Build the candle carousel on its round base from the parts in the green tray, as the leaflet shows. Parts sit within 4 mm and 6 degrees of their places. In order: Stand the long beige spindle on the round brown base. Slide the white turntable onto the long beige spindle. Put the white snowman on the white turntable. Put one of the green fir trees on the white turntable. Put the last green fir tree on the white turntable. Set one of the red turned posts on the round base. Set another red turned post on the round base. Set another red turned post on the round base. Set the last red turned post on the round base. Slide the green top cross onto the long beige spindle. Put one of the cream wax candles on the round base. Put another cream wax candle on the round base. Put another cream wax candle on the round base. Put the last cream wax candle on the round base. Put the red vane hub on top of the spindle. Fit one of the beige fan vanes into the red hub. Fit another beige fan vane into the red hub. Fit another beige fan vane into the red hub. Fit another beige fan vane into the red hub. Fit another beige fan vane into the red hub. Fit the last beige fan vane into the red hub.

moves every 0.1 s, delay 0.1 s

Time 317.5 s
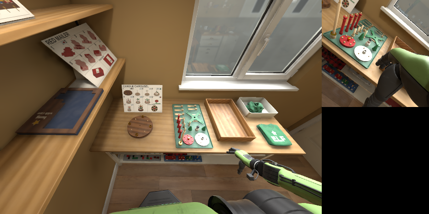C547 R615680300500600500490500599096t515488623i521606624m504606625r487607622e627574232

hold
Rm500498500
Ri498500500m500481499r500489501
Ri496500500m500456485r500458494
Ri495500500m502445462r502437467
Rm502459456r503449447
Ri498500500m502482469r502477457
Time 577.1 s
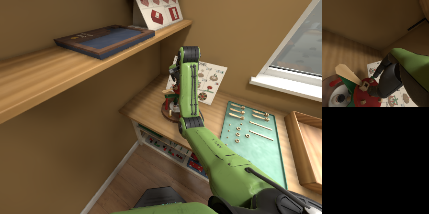C547 R524591384519598511458498591013t515527625i515567626m506543574r490540566e534598311

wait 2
B497500497
B490500486
B479501471
R502498496 B468501456
B458502445
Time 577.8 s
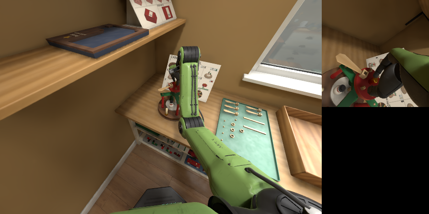C548 R524592384519598511458498591013t515527625i515567626m506543574r490540566e534597310

B451503435
R500499498501501500500 B447504428
B445504426
R500500500 B444504426
R499499500500500500500 B447503431
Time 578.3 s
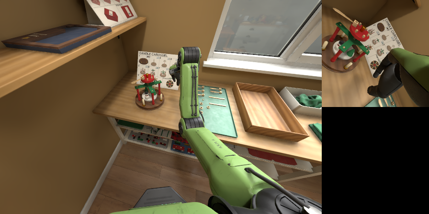C547 R524592384519598511459497591013t515527625i515567626m506543574r490540566e534598310

B453503438
B460502447
R499501502 B470502459
B481501475
B492501489
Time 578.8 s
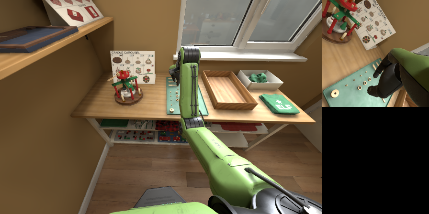C547 R524591385518598512459497591013t515527625i515567626m506543574r490540566e533598311

R497502503 B504501496
B517500493
B529500485
B540500478
R502501502 B550499474
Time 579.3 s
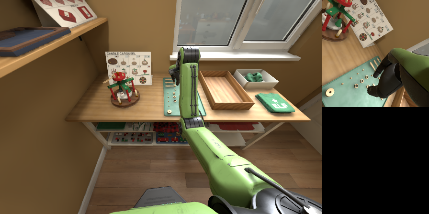C547 R524591384518598512458497591013t515527625i515567626m506543574r490540566e534598311

B558499470
B563498469
B567498468
B568498467
B567498469
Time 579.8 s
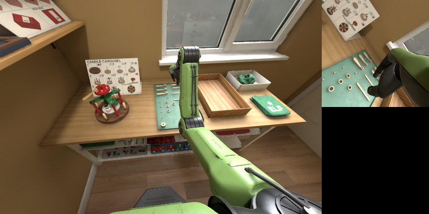C547 R524591384519598511459497591013t515527625i515567626m506543574r490540566e534598311

B564498470
B559498472
B551498476
B542499481
R499499498 B531499488
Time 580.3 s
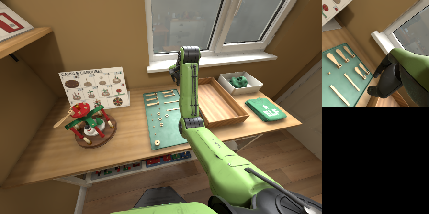C547 R524592384519598511459498591013t515527625i515567626m506543574r490540566e534598310

B519499492
hold
hold
R499500498500500500500 B500500500
R492510502499501502500
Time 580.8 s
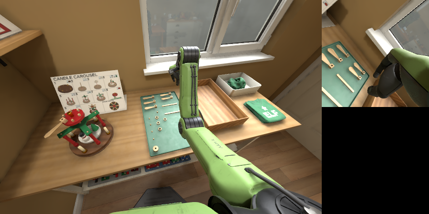C547 R523591385518598511458497591013t515527625i515567626m506543574r490540566e534598311

R485522507498503505500
R478532509498504508500
R473536509497505509500
R470540509497505510500
R470541510497506510500
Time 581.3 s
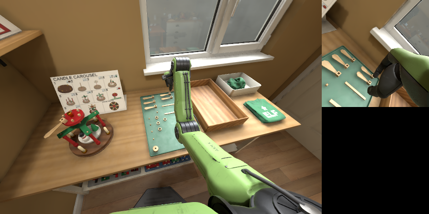C547 R512608388506600505465497594013t515527625i515567626m506543574r490540566e529603307

R470542511497507510500
R471541511496507510500
R470541510496508510500
R471541509497508509500
R476544508498505507500
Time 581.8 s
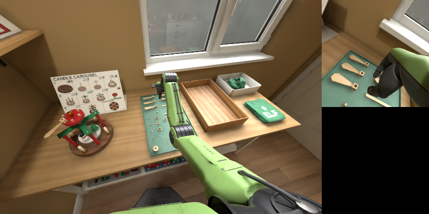C547 R495630393488599498478499598013t515527625i515567626m506543574r490540566e523605303

R483544506499503504500
R491538503
R497529501
R500516500
R500506500
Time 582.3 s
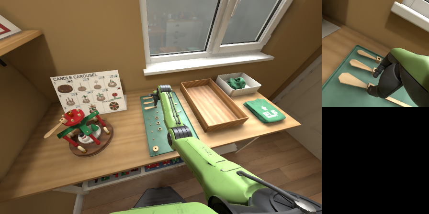C547 R490647395484599497481500598013t515527625i515567626m506543574r490540566e522606302

R500500500
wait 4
R500499501
hold
hold
hold
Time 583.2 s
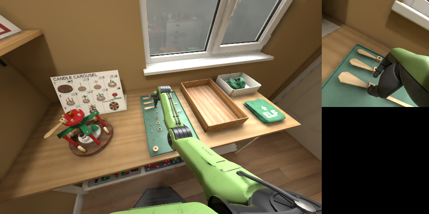C547 R490647395484599497481500598013t515527625i515567626m506543574r490540566e522606302

R501508501
R502515501500500499500
R501519501
R500518501500499499500
R500511500
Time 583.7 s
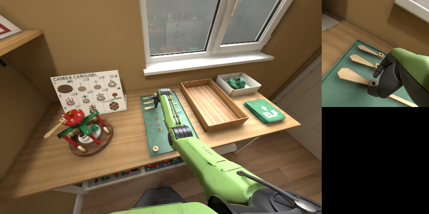C547 R491654395486599497480500598013t515527625i515567626m506543574r490540566e523605303

hold
hold
Rt500506500i500495500
Rt500507500i500494500
Rt500507500i500494500
Ri501494500
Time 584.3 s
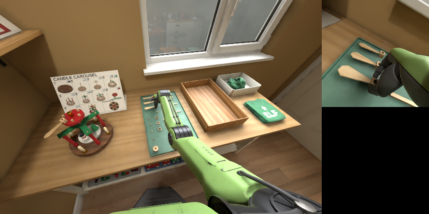C547 R491655395486599497480500598007t515532625i515563626m506543574r490540566e523606303

Rt500505499i501496499
Rt500506498i501494498m500500498r500500498
Rm500500497r500500497
hold
R500500500m500500497r500500497
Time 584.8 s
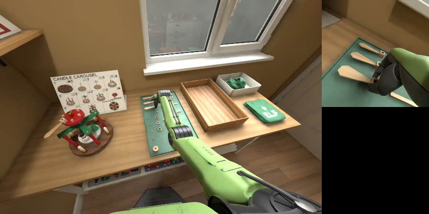C547 R491655395486599497480500598005t515532625i516561626m506544572r490540564e523606303

hold
hold
R500493500t501506498m500500498r500501499
R502485500
R511477498500502500500
R523474495500504500500
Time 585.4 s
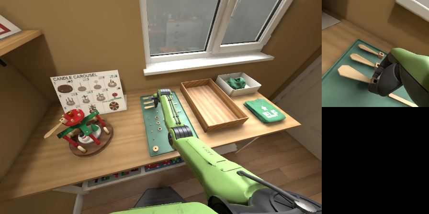C547 R492651395486599497480500598005t515532625i516561626m506544569r490541561e524606302

R536474493500508500500
R545477491500510500500
R550478490500512500500
R550479490500513500500
R550479490500514500500
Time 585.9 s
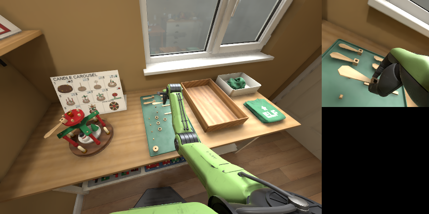C547 R513638391486599501497499600005t515532624i516561626m506544568r490541561e534614298

R550479490500515500500
R550478490499515500500
R551478491499516499500
R551479491500516499500
R551479490500517499500
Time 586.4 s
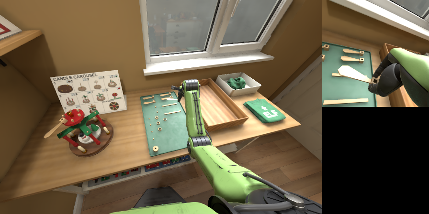C547 R539627387487599505525499597005t515532624i516561626m506544568r490541561e549615297

R550478490500518500500
R550477490500518500500
R550478490500518499500
R550479490500519499500
R551478490500519500500
